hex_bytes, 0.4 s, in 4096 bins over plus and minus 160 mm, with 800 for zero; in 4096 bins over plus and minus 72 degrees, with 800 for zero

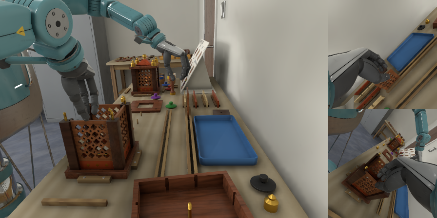R -181 163 456, 5 100 6, 2 -6 100, 15, tips 15 32 125, 24 62 125, 6 62 126. L 42 164 791, 8 99 -11, -96 10 27, 17, tips 15 -31 124, 24 -63 125, 7 -62 126. Base. Camera 1153, -2 34 94, 100 5 0

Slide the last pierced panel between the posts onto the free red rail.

71B527607775876A33D407FF80C8008008008008008008006786D890C7BD787703D44800800800800800800800800800800800800
